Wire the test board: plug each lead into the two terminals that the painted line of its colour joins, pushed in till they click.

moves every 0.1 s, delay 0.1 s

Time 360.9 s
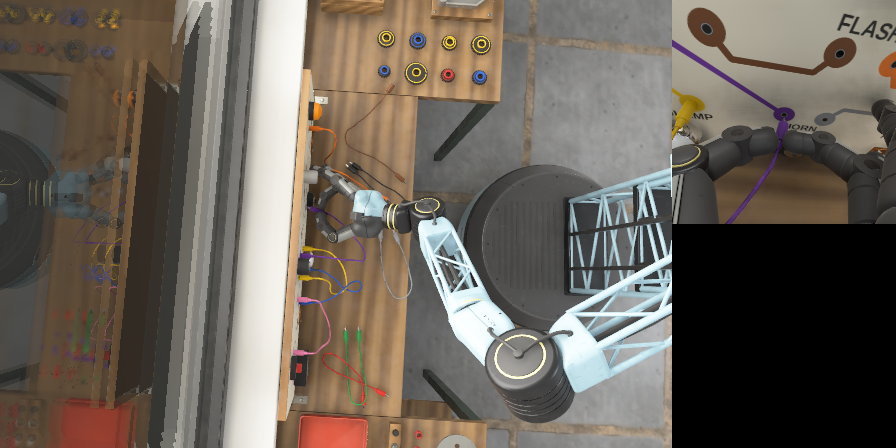C585 R494846288409540512508487599003t500482660i530595676m500509660r470602674e582729209

R498500500500498500500
hold
hold
R499499500500501500500
R497499500
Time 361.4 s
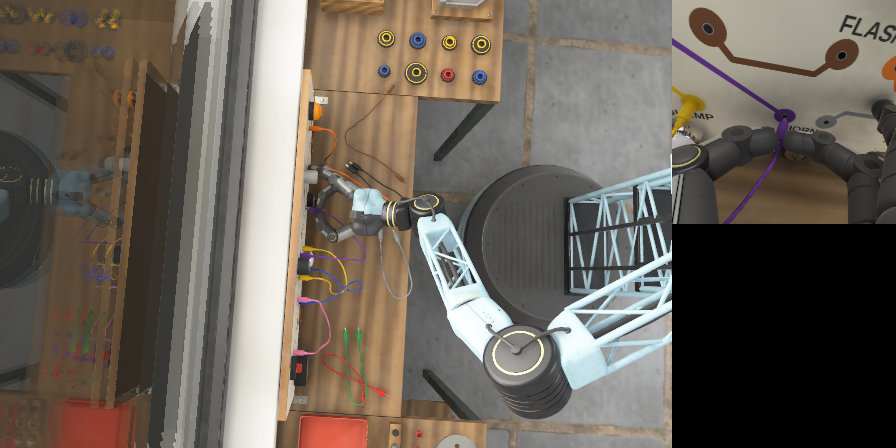C585 R494846288409540510505487599003t500482660i530595676m500509660r470602674e581730210

R496499499500502500500t500512492m500485491r500506496
R495499500t500514490m500482489
Rt500516489m500480487
Rt500518488m500476484
Rt500520486m500474482
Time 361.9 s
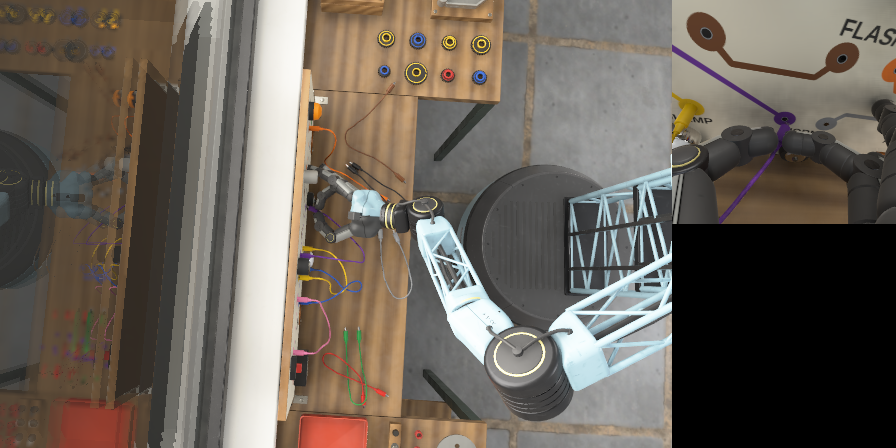C585 R493845288409540512507486599003t500482660i530595676m500508659r470603673e581729210

Rt500522485m500472480
R498500500500500500500m500472480
hold
Rt500520487m500477485
hold
